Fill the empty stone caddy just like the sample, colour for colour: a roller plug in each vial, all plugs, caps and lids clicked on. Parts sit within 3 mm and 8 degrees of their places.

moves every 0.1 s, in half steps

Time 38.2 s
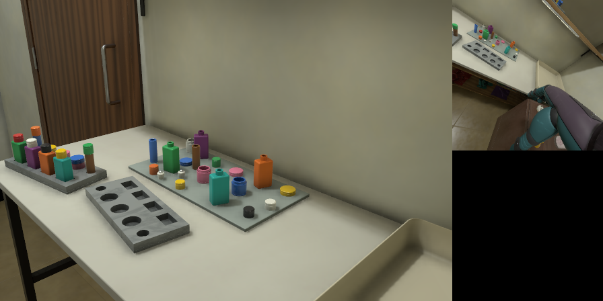C521 R420538326500600500587500550096t515488623i521606624m504606625r487607622l472604602e337432342

R498500500
hold
Ri501500500r500489501l500498501
Ri502500500m501500500r500458494l502476507
Ri502500500m502500500r502437467l506446496
Rm502500500r503450448l507440468
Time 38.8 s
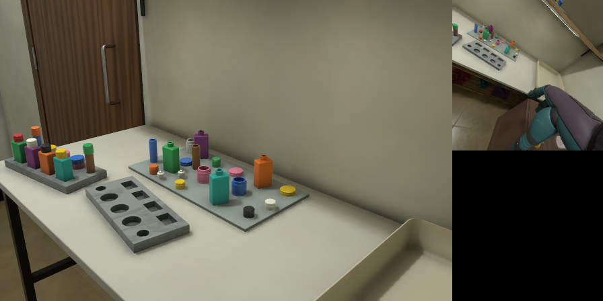C521 R420538326500600500587500550096t515488623i523605624m505606625r488561613l474576609e337432342

Rl505463455
Rl501490465
Rl500500486
Rr500501495l500501494
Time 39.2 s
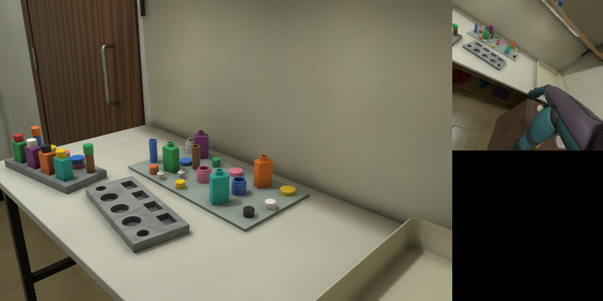C521 R420538326500600500587500550096t515488623i523606624m506606625r490539571l478539563e337432342

B502498502
B508492506
B516485512
B525477518
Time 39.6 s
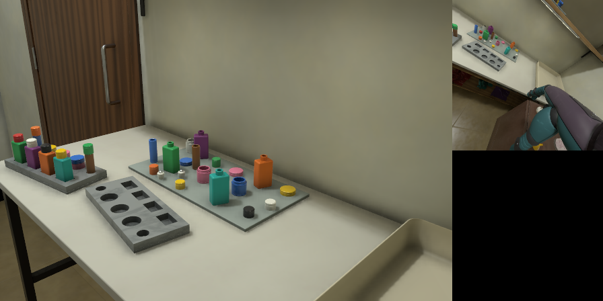C521 R424538327500600500586500551096t515488623i523606624m506606625r490540566l479539560e341432341

B533470523
B540463528
B545459532
B548456535
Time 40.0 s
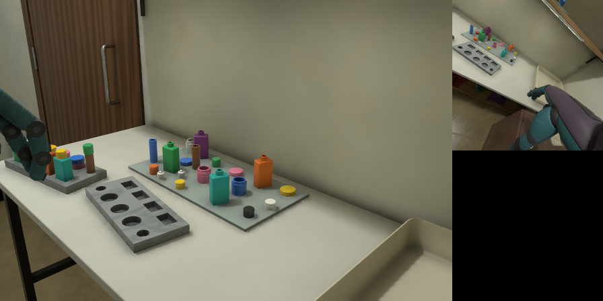C521 R446538332500600500582500558096t515488623i523606624m506606625r490540566l479539560e362432340

B551454537
B553453538
B552453538
B550455536
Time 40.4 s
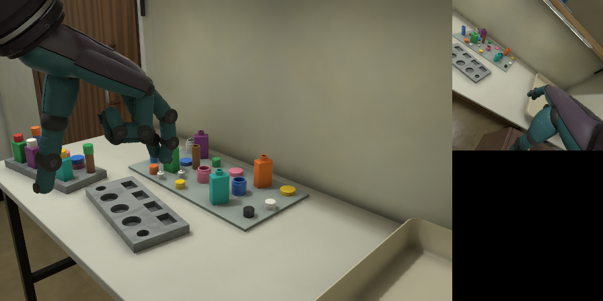C521 R475538343500600500575500566096t515488623i523606624m506606625r490540566l479539560e390432341

B547458534
B542462530
B536467526
B529473521
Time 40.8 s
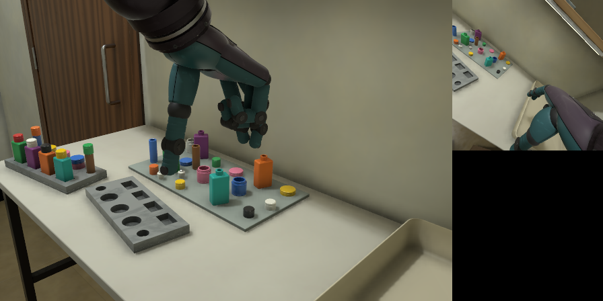C521 R499538353500600500569500573096t515488623i523606624m506606625r490540566l479539560e414432344

R494496499 B521480516
B512488510
hold
hold
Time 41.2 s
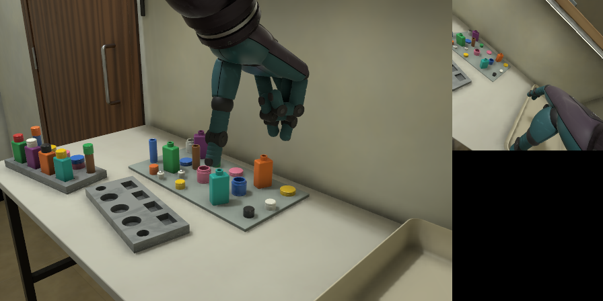C521 R506538358500600500566500575096t515488623i523606624m506606625r490540566l479539560e422432346

hold
hold
hold
hold
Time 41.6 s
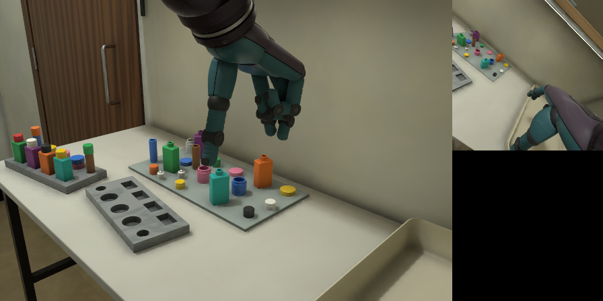C521 R506538358500600500566500575096t515488623i523606624m506606625r490540566l479539560e422432346

R498506498e500508500
R498516498e500518500
R498532498e500532500
R498544498e500544500
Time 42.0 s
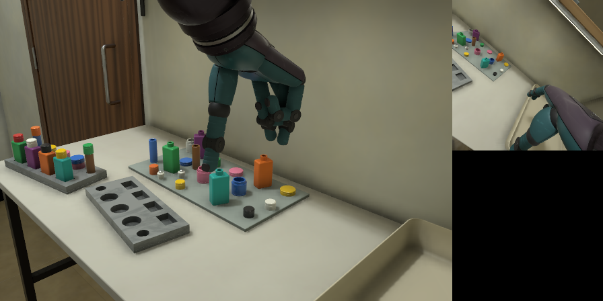C521 R506540358500600500566500575096t515488623i523606624m506606625r490540566l479539560e422434346

R498558500e504552500
R498566500e506556497
R498564500e506556497
R498558498e502556498
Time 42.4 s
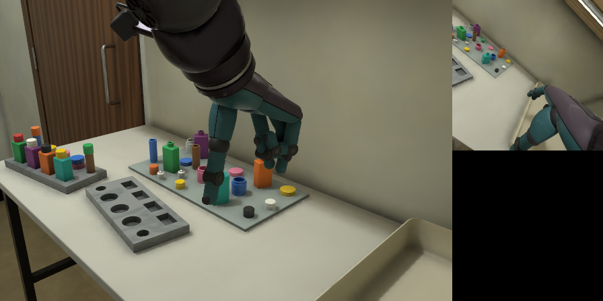C521 R506550358500600500566500575096t515488623i523606624m506606625r490540566l479539560e423443346

R498554498e500556500
R498554498e500556500
R498552500e498556502
R500552500e498556500
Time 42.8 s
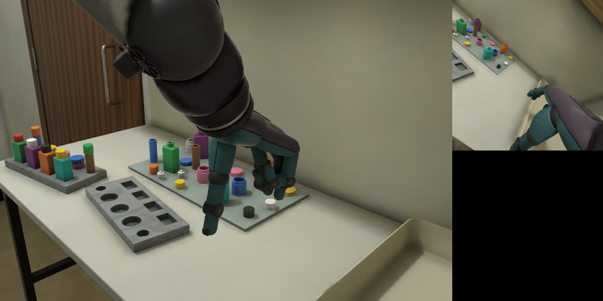C521 R506559357500600500566500575096t515488623i523606624m506606625r490540566l479539560e423452346

R500554500e498556500
R500556500e500556500
R498556498e500556500
R498556500e500556500
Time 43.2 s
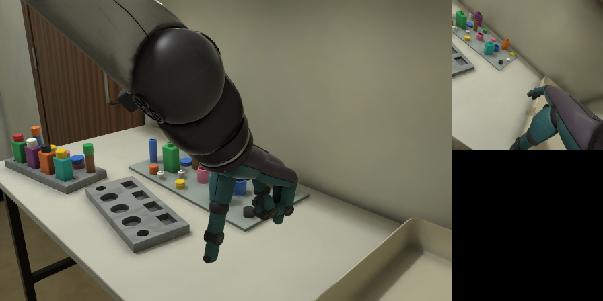C521 R506568358500600500566500575096t515488623i523606624m506606625r490540566l479539560e423461346

R498554500e498556500
R498554500e498556500
R498556498e500556500
R498554498e500556500
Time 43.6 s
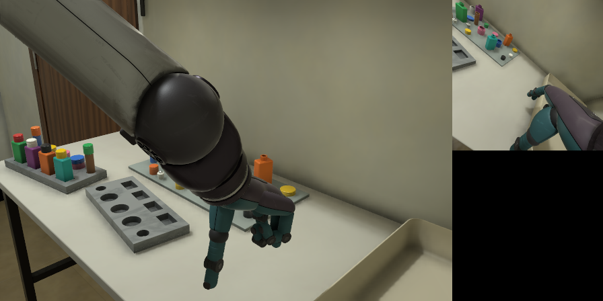C521 R506577358500600500566500575096t515488623i523606624m506606625r490540566l479539560e423470346

R498556498e500556500
R500550500e496556500
R500540500e492552503
R500526500e492538503
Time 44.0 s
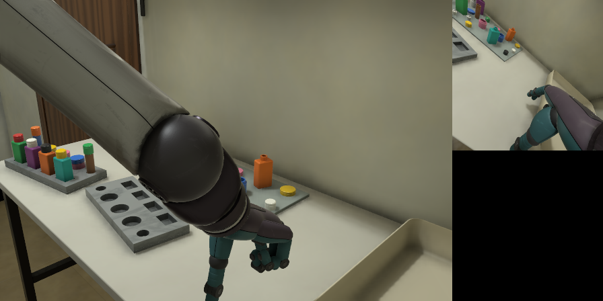C521 R506586358500600500566500575096t515488623i523606624m506606625r490540566l479539560e422479346

R498514500
hold
hold
hold
R501480510500496500500t500508501i500489501m500492500
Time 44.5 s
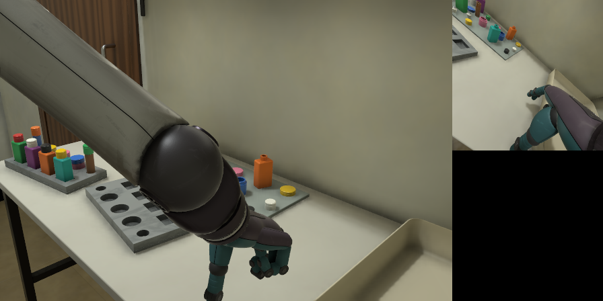C521 R506588358500600500566500575096t515488623i523606624m506606625r490540566l479539560e422482346

R505460526500492500500t500512501i500485501m500488500
R512450561500486500500t500513501i501487500m500488500
R516454595500482500500t500512500i501489500m500488500
R517468621500478500500t500513500i500488500m500488500
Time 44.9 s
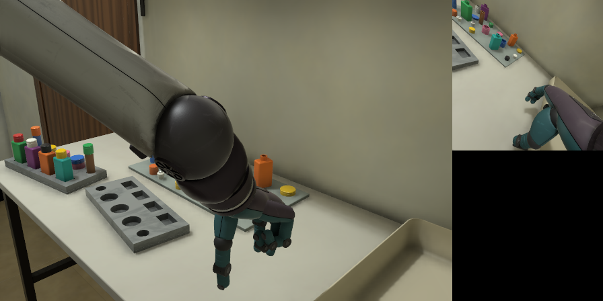C521 R507581365500600500561500579073t515503624i524588625m506592625r490540566l479539560e420481348

R516478633500476500500t500512500i500495500m500488500
R511486638500476500500t500505500i500495500m500495500
R507492640502476500500t500503500m500495500
R499496641502476500500m500498500
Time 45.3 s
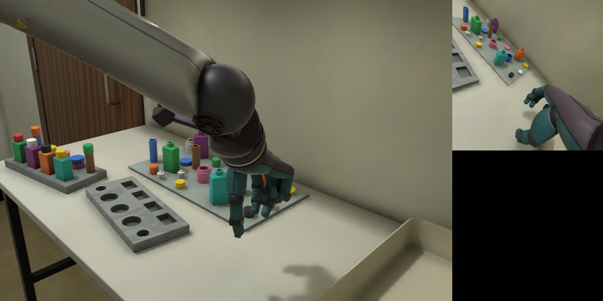C521 R510578387500600499550501586053t515513624i524580625m506581625r490540566l479539560e424482351

R495498642502476500500t501512499i499494500m500493499r500500498l500500498
R489498640500476498500t500504500i500497500m500498500r500500499l501500500
R483500639500476498500t500499500i500501500m500501500r500500501
R477500640502476500500m500502500r500500501l500500501
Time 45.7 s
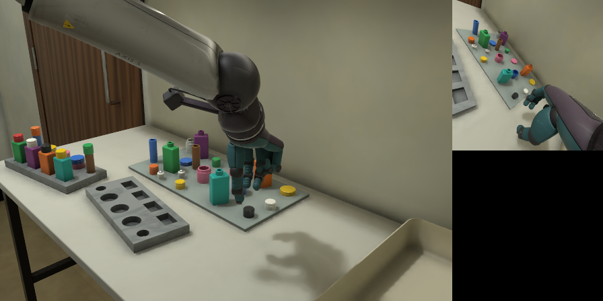C521 R509578410500600499538501592044t515518624i524577626m506578625r490540566l479539559e429484357

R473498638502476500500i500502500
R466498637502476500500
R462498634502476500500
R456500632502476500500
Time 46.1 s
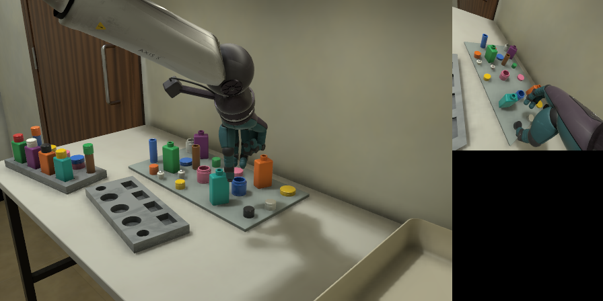C521 R505578430500600500527500596049t515515624i524579626m506578625r490540566l479539560e434487363

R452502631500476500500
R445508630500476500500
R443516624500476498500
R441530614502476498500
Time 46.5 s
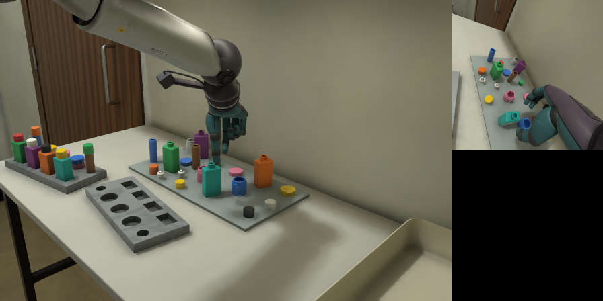C521 R496580454500600499512501599049t515515624i524579626m506578625r490540566l479539560e437491372

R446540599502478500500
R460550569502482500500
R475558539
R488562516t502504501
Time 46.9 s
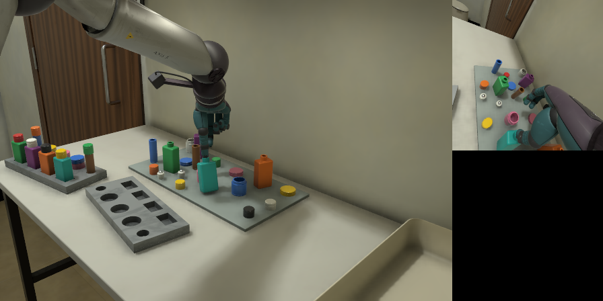C521 R488582468501600499501501600048t515515623i524579626m506578625r490540566l479539560e440495380

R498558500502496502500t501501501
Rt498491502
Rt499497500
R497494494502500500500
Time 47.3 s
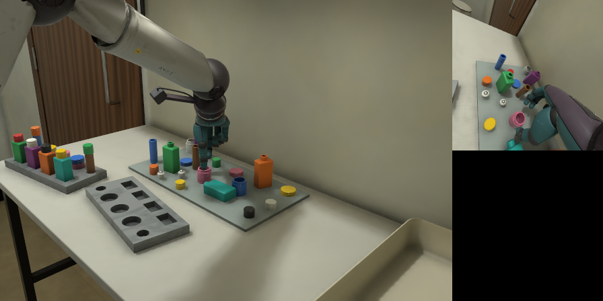C521 R488590469500600500499500600049t515515625i524579626m506578625r490540566l478539560e443497380

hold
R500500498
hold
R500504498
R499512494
